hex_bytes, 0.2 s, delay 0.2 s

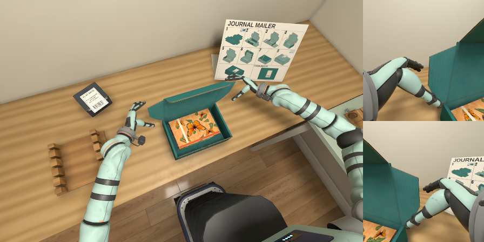R 277 609 409, -79 60 -9, -28 -23 93, 81, tips 13 -11 103, 17 85 105, 4 89 105. L -85 609 267, 64 61 47, 43 23 -87, 81, tips 13 11 103, 18 -89 104, 4 -90 105. Base. Camera 774, 8 93 37, 100 -9 0

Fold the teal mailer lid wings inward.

8A77908A97947FA8B40008008008008008008008008008008988678A286580974F000800800800800800800800800800800800800
